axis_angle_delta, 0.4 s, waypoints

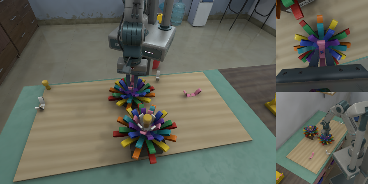R 453 148 106, 1 0 -100, 26 -97 0, 18. Base. Camera 866 318 545, -64 -22 -74, -36 93 4

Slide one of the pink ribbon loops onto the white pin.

position: 0.0 0.0 -0.8; rotation: 0.12 0.13 -0.98 0.1; gripper: 1.3
base: 0.0 0.0 0.0
